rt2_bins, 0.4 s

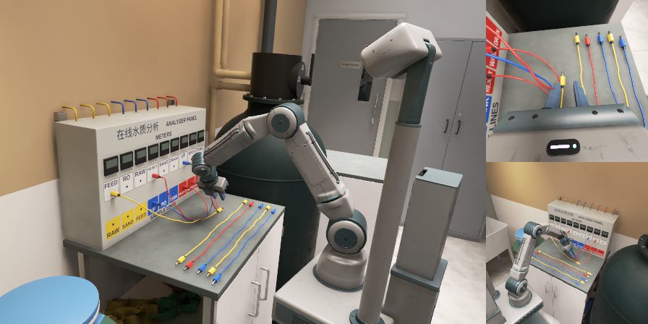R 595 -22 88, 14 -63 -77, -97 -24 2, 25. Base. Camera -225 942 605, 57 -77 -28, -79 -61 7

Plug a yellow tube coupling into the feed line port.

0 141 120 103 128 128 117 197 128 128 128
